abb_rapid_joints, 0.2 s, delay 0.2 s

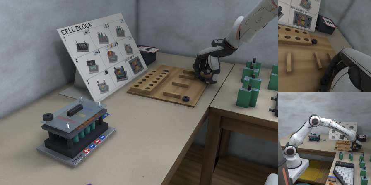R joints 57 37 85 31 38 -63, 536 -542 5, 6 10 -99, 86 -51 0, 15, tips 24 41 155, 24 93 156, 9 61 105, -14 58 93, -31 55 84. Torso joints 395. Base. Camera 173 497 469, 51 -74 -44, -83 -56 0
MoveAbsJ [57.1,37.0,84.6,30.7,37.9,-63.3], vmax, fine, tool0;
g_MoveTo 15.3;
Set_thumb [24.1,40.5,154.5];
Set_index [24.5,92.9,156.3];
Set_middle [8.8,61.4,105.1];
Set_ring [-13.9,57.5,93.2];
Set_little [-30.6,55.1,84.3];
Set_torso [395.5];
Set_base [0.0,0.0,0.0];

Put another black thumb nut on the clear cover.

g_MoveTo 10.7;
Set_thumb [24.4,43.6,154.6];
Set_index [24.5,88.1,156.3];
Set_middle [8.8,61.7,104.7];
Set_ring [-13.9,57.6,93.4];
Set_little [-30.4,55.0,84.2];
Set_base [-0.1,-0.1,0.0];
